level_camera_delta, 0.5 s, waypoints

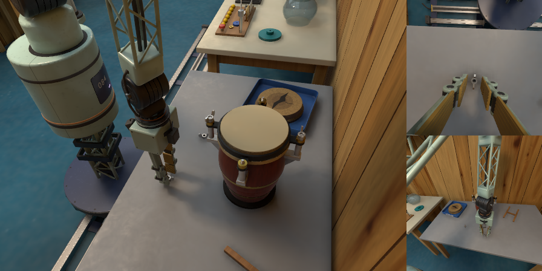R -165 752 571, 0 100 0, 38 0 92, 36. Base. Camera 1470, -5 72 70, 100 7 0

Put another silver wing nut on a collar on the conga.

R500500500500500500464 B500500500
